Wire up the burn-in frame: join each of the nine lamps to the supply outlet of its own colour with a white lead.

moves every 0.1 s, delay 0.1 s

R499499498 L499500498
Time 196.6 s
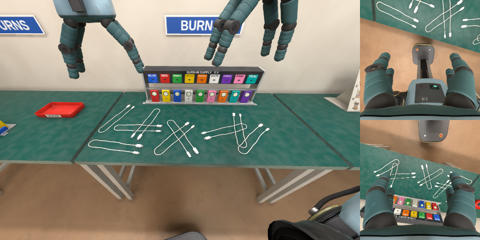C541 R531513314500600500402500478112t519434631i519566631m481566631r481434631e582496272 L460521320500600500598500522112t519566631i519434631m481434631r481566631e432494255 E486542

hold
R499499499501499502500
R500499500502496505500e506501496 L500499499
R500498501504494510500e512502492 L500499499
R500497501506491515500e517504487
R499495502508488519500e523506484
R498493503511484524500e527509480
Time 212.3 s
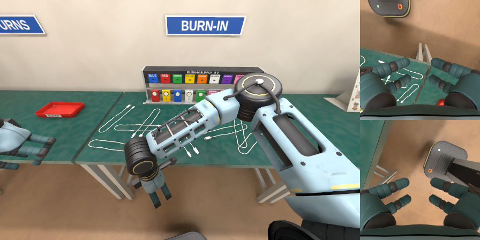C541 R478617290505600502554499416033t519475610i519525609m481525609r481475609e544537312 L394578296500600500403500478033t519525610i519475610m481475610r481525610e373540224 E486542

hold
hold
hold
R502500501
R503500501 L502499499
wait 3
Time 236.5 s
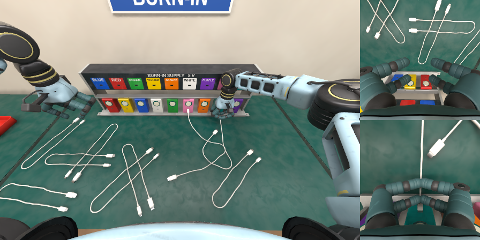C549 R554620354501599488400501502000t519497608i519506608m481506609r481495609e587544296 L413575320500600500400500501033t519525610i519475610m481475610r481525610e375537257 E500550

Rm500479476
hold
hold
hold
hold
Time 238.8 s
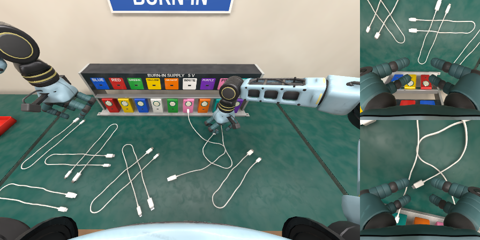C549 R544614329504600492406501467033t519476609i519525609m481525610r481475610e599536287 L413575320500600500400500501033t519525610i519475610m481475610r481525610e375537256 E500550

R462499458500457501500
R462499458500457501500
R463500459500457501500e481495511
R463500459500457502500e477495512
R463500459500457502500
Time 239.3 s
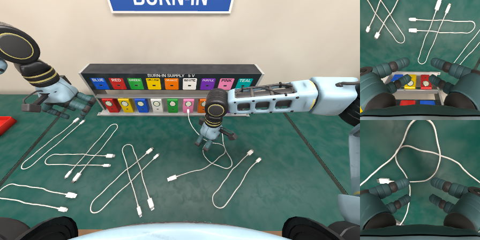C549 R528614311507600496444501417033t519476609i519525609m481525610r481475610e592534291 L413575320500600500400500501033t519525610i519475610m481475610r481525610e375537256 E500550

R463499459499457502500
R463499459499457501500
R463501459499457501500
R463502460499459502500e462500513
R465505464499464502500
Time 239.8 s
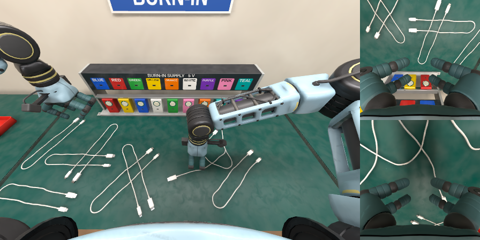C549 R513614296507600500499500400033t519476609i519525609m481525610r481475610e579533297 L413575320500600500400500501033t519525610i519475610m481475610r481525610e375537256 E500550

R470508470499471502500
R477511478500481502500
R484512486500489501500
R490509492
R495506496
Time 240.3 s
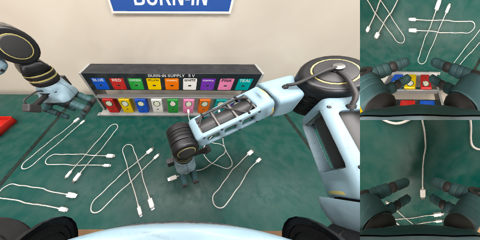C549 R502618287505600501531500405033t519476609i519525609m481525610r481475610e569535300 L413575320500600500400500501033t519525610i519475610m481475610r481525610e375537256 E500550

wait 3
R501500499
hold
hold
R502509497500500499500t500505500i500495500m500497499r500504499
R503518496501500498500
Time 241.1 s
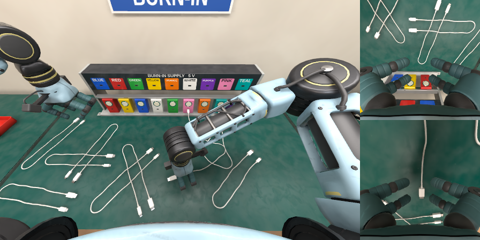C549 R501619286505600501532500405033t519476609i519525609m481525610r481475610e568536300 L413575320500600500400500501033t519525610i519475610m481475610r481525610e375537256 E500550

R503524496501500497500t500505499m500497499r500504499
R502524497502500496500t500504500i500495500m500495500r500505500
R501520497m500495500r500505500
R501516498t500501500i500499500m500497500r500502500
R501512499t500503499i500495498m500496498r500504498
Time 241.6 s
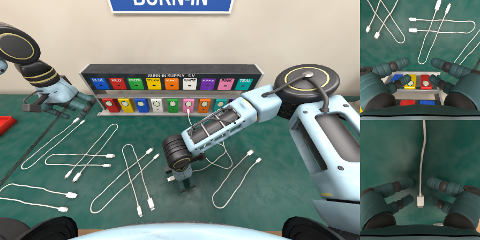C549 R502627285509600502532499405020t519482609i519518609m481520609r481481609e564540302 L413575320500600500400500501033t519525610i519475610m481475610r481525610e375537256 E500550

R501508499t500501500i500499500m500499500r500501500
R501505499t500503499i500496498m500496498r500504498
Rt500499501i500501501m500499501r500500501
Rt500499500r500500501
Rr500499502
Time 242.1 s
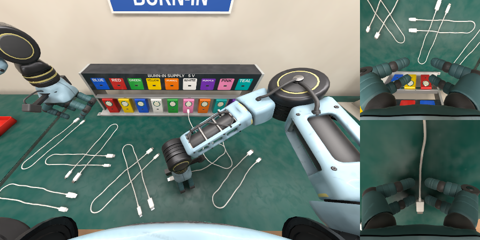C549 R502630285509600503532500405016t519484609i519516609m481516608r481484608e562541302 L413575320500600500400500501033t519525610i519475610m481475610r481525610e375537256 E500550

Ri500501500m500501502
Rr500499502
Rt500505501i500495500m500496502r500504502
R501500500t500505500m500496501r500504501
R501499500t500505500i500495500r500504501
Rt500505500i500495500m500495500r500505500
R501499499t500505500i500495500m500495500r500505500
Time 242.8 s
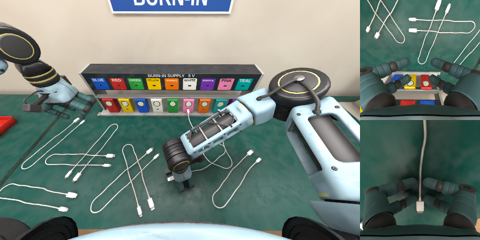C549 R502630286509600503532500405007t519488609i519512609m481513609r481487609e563541302 L413575320500600500400500501033t519525610i519475610m481475610r481525610e375537256 E500550

Rt500505500i500495500m500495500r500505500
Rt500505500i500495500m500495500r500505500
R501499499i500496500m500495500r500505500
Rt500502498i500496497m500497498r500503498
Rt500503497i500494496m500495497r500505497
